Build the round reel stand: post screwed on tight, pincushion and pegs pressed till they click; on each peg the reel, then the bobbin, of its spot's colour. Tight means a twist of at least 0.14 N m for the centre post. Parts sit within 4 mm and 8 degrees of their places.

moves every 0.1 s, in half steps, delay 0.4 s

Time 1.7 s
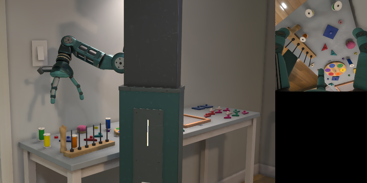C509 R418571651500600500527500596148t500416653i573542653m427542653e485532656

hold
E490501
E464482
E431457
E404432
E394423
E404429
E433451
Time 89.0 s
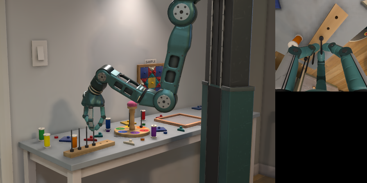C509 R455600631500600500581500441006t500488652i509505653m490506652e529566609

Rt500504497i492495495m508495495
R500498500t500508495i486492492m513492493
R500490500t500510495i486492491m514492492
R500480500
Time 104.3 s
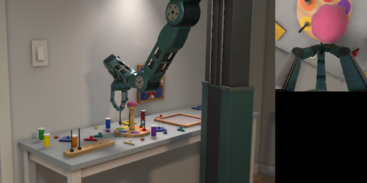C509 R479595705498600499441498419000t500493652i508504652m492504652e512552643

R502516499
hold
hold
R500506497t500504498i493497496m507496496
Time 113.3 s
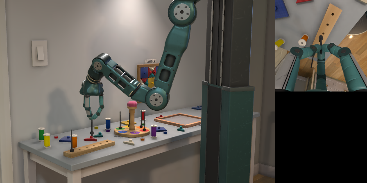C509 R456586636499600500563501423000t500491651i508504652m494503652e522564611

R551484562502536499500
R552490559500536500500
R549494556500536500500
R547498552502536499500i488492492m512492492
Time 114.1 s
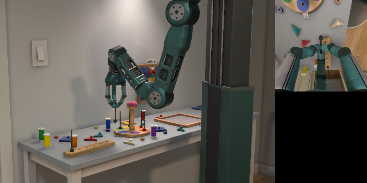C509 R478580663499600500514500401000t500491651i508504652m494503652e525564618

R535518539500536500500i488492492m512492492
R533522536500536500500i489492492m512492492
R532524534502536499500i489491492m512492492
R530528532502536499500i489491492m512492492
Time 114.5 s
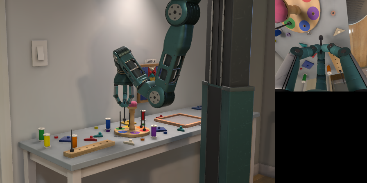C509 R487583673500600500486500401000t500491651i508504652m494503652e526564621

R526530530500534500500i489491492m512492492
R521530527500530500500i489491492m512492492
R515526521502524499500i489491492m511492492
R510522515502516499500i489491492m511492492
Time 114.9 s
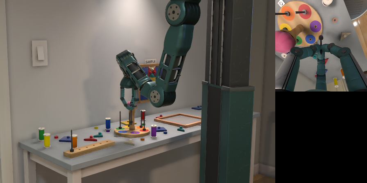C509 R494588680500600500459500409000t500491651i508504652m494503652e527564624

R506516508500510500500i489491492m511492492
R502510503500506500500i489491492m511492492
Ri489491492m511492492
R500500500i489491492m511492492
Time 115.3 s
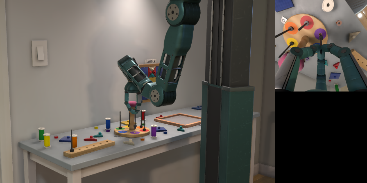C509 R498594685500600500443500418000t500491651i508504652m494503652e528563625

Ri489491492m511492492
Ri489491492m511492492
R499506498i489491492m511492492
R498514497498500501500i489491493m511492493
R498518497i489491493m511492493
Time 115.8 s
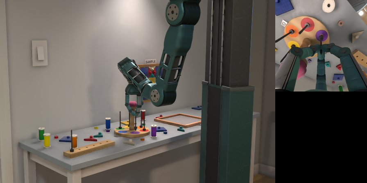C509 R498595686500600500441500419000t500491651i508504652m494503652e528563626

R499518498t500510495i489491493m511492493
R500518500i489490492m511491492
R500516500i489490492m511491492
R499514498500500500500t500509495i489490492m511491492
Ri489491493m511492493
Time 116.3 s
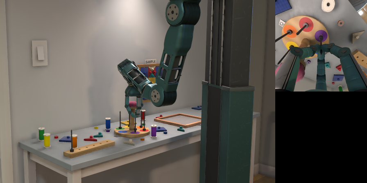C509 R498598685500600499441499419000t500491651i508504652m494504652e528564625

Ri489491493m511492493
R502510499i489491493m511492493
R502508499t500507497i492493495m508494495
R502504499t500502499i497497498m503498498
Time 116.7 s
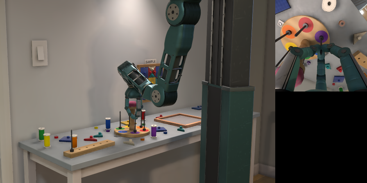C509 R498599685499600500441500419000t500491651i507504651m494503652e529564624

R502500499t500499500i501500500m499500500
R500500500t500499500
Rt500498500i501501500m499501500
R499498498t500498500i502501500m498501500
R500494500t500497500i502501500m498501500
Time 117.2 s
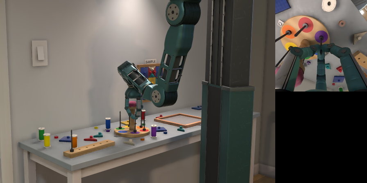C509 R498599685500600500441500419001t500491651i508505652m493504652e529564624

R500484500
R501478502t500499500m497502500
R503474500i501501500m497502500
R503474500t500501501i499499501m502499501
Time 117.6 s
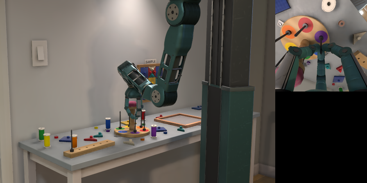C509 R498599685500600500441500419006t500488652i510506652m492505652e528564625

R501482502t500503501i497498501
R500490500t500504500m504498500
R500498500t500505500i495497500m505497500
R500504500t500505500i495497499m505497499
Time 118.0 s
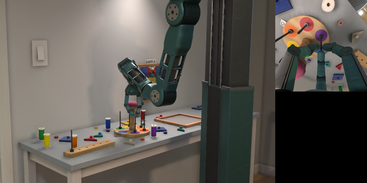C509 R498594685500600500441500419010t500487652i511506652m489506652e527563626

R500510500t500504500
R500514500t500503499i495497498m505497498
R500516500t500504498i494496497m507496497
R500520500t500506496i490494494m509495494
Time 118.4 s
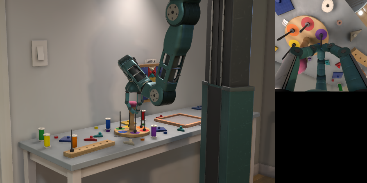C509 R498592686500600500441500419001t500491653i508505653m493504653e527563626

R500526497t500507496m510494494
R500528497t500508496i489494494m511494494
R499522498t500509495i488493493m511493493
R500522497t500510495i487492492m513492492
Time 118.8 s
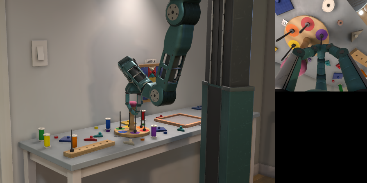C509 R498594686499600500441500419000t500492653i506504653m495503653e528563626

Ri486492491m514492491
Rt500511494i485491490m515491490
R500520497t500509496i488493493m512493493
R500512497t500503499i496498498m504498498
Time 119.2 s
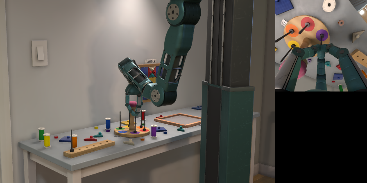C509 R498595686499600501441500419000t500493652i506503652m495503652e528563625

R500504497t500499500i501500500m499500500
R502502499t500499500m499501500
R502502499t500498500i501501500m498501500
R499490496500498500500t500498500i502501500m498501500
R493478490500494500500t500498500
R477470477500486500500t500493500i506504500m493504500
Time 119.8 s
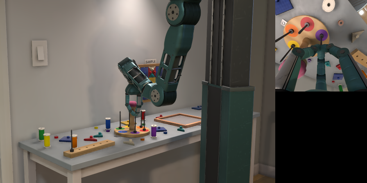C509 R498595686500600500441500419000t500492652i507504652m494503652e528564626

R462470463500476500500t500495500
R448472451500468500500t500496500
R443476445500464500500
R439480443500462500500
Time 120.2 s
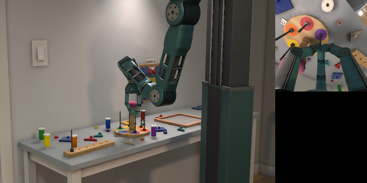C509 R497592684500600500444500417004t500489652i509505652m492505652e527563625

R438482441500462500500
R438484441498462501500
R440484440498462501500
R439486438498462501500
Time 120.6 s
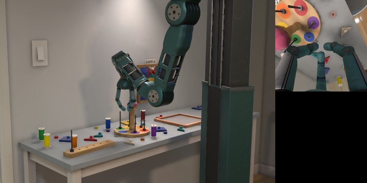C509 R486586673500600500466500406015t500484652i514508652m486508652e524563622

R438488434500462500500
R438492431500462500500
R439494428498462501500
R438498424498462501500
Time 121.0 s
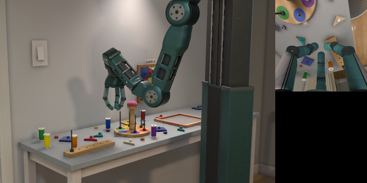C509 R472583660500600500494500400016t500484652i514508652m486508652e519563618

R440504420498462501500
R444510415498464501500
R446516413498464501500
R447522412500462500500
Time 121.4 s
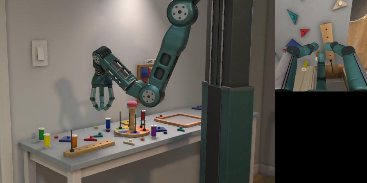C509 R459581645500600500522500403016t500484652i514508652m486508652e514562613

R450524416500464500500
R457522425498468501500
R465522441498474501500
R477520460498482501500
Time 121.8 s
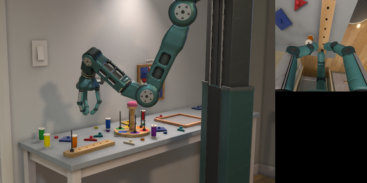C509 R447584626500600500549500413016t500484652i514508652m486508652e511560607

R485516476500488503500
R493508487
hold
hold
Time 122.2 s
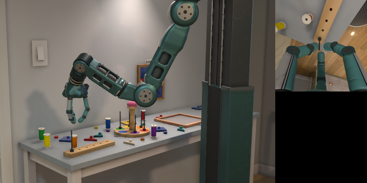C509 R438589612501600500567500426016t500484652i514508652m486508652e509559603

hold
R497510500499500498500
R494522499
R494532499
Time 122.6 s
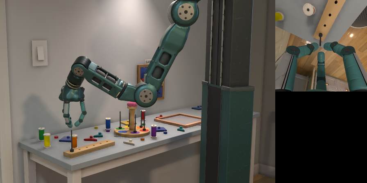C509 R437590609500600500569501428016t500484652i514508652m486508652e509560603

R497536500
R500532500
R502522499t500503500i498499500m502499500
R500512500t500505500i496498500m504498500
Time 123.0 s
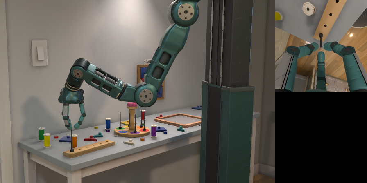C509 R436594609500600500570500428016t500484652i514508652m486508652e509560603

R500506500t500505500m504498500
Rt500505500i496498500m504497500
Rt500505500i496498500m504497500
Rt500505500i496498500m505497500
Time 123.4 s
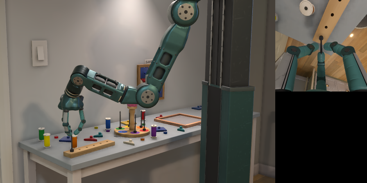C509 R436599609500600500570500428012t500487653i512507652m487507653e511560603

Rt500501500i495497500m503498500
Rt500504498i495497497m505497497
Rt500508495i490494493m510494493
R500500500t500512493i487492490m514492490
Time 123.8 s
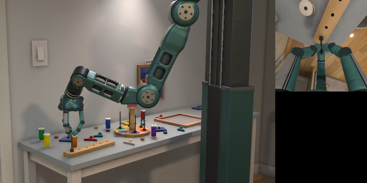C509 R436600609500600500570500428003t500492653i509505653m491505653e511560603

R500490500t500511494
R500478500
R500464500
R501456502
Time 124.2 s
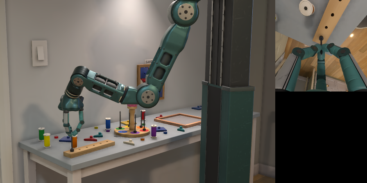C509 R436600609500600500569500428000t500493652i507504652m492505652e511560603

R508464511500502500500
R516476526500504500500
R529482548500508500500
R543484567500514500500
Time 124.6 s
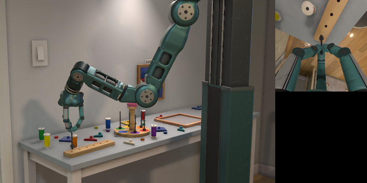C509 R436593609500600500569500428000t500493652i507504652m492504652e509560603

R552486583500518500500
R555486591500522500500
R553484592500526497500
R550484594500530497500
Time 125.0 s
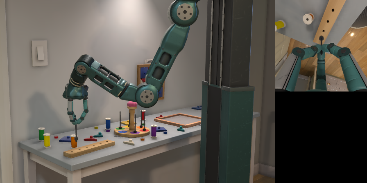C509 R442588618500600500565500424000t500493652i507504652m492504652e512561606

R547486594502532499500
R547490594502532499500
R549494596502530499500
R551496596500526500500
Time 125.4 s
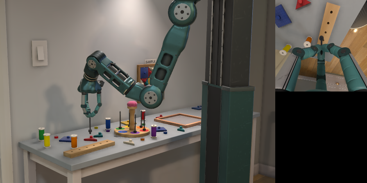C509 R453585639500600499549499413000t500493652i507504652m492504652e517562612

R555498594500522500500
R553500592502520499500
R555502591502520499500
R554504587502518499500
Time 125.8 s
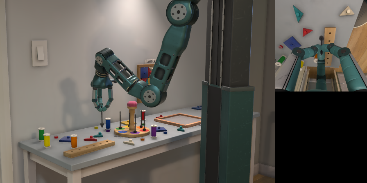C509 R464583659500600499529499404000t500493652i507504652m492504652e519562619

R547504577502514499500
R540504563502512499500
R529506543503508500500
R517508524503504500500
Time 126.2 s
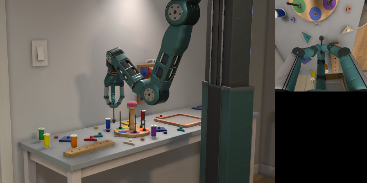C509 R476584679500600499514499401000t500493652i507504652m492504652e521562626

R508506511500502500500
hold
hold
R499498498502500499500
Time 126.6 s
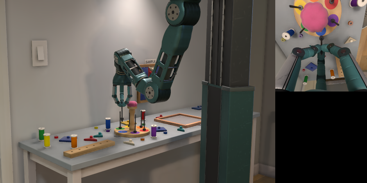C509 R483585690500600500508500400000t500493652i507504652m492504652e523561630

hold
hold
R500512500500500503500
R500526500
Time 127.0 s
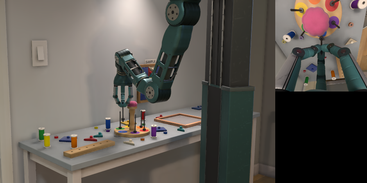C509 R483585690500600499507499400000t500493652i507504652m492504652e523561631

R502538499500500503500
R502542499
R502538499
R500532500
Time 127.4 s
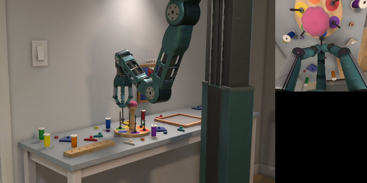C509 R483588690499600499507500400000t500493652i507504652m492504652e524562629

R500526500
R500522500
R500520500
R499520498
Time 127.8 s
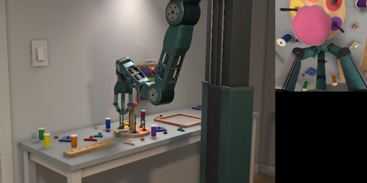C509 R483596690498600499507499400000t500493652i507504652m492504652e526563627

R500516497
Rt500509495i488494493m513492492
hold
hold
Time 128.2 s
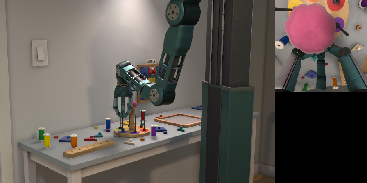C509 R483599690498600500507500400000t500493652i507504651m492504652e527563626

R500506497t500505498i494497497m507496496
R500502497t500500501i499500500m501500500
R502502499t500499500i501500500m499500500
R500502500t500499500i501501500m499501500
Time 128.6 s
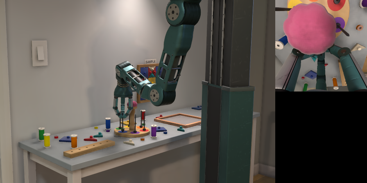C509 R483599690498600500507500400000t500493652i507504651m492504652e527563626

R500500500t500498499i502501499m498501499
R500494500t500497500i502501500m498501500
R500486500t500496500i503502500m497502500
R499478498t500496500m498501500
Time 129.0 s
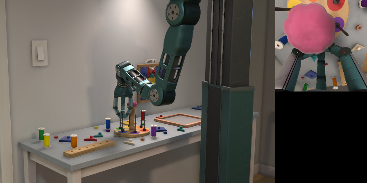C509 R483599690498600500507500400003t500492652i509505652m491505652e527563626

R499474498500500497500t500497500
R500474500t500503500i499499501m502499501
R500482500i497498501m503498501
R500490500t500505500m504498500
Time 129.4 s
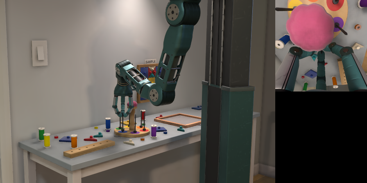C509 R483596690498600499507500400010t500488652i511507652m488507652e526563627

Rt500505500i496497500m505497500
R500502500t500504500i495497500m505497500
R500510500t500504500i495497500m505497500
R500516500t500503499i496498498m504498498
